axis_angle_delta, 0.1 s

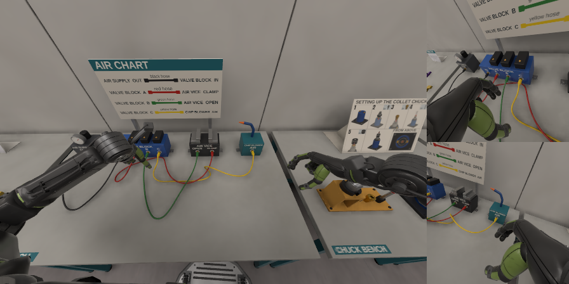R 373 -261 219, -3 42 -91, 100 8 1, 61, tips 15 9 124, 24 85 125, 7 85 125, -10 40 66, -22 39 59. L 444 302 172, 13 -19 -97, -64 -76 6, 61, tips 15 -8 124, 24 -84 125, 6 -84 125, -10 -41 66, -21 -39 60. Base. Camera 103 4 629, 71 4 -70, 5 -100 0

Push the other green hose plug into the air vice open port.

right position: 0.0 0.0 0.0; rotation: 0.27 -0.96 -0.01 0.1; gripper: 6.0; thumb: 0.0 0.1 0.0; index: 0.0 0.0 0.0; middle: 0.0 0.0 0.0; ring: 0.0 0.0 0.0; little: 0.0 0.0 0.0
left position: -1.7 2.8 1.1; rotation: 0.53 0.22 -0.82 9.2; gripper: 6.1; thumb: 0.0 -0.1 0.1; index: 0.0 0.0 0.0; middle: 0.0 0.0 0.0; ring: 0.0 0.0 0.0; little: 0.0 0.0 0.0
base: 0.0 0.0 0.0
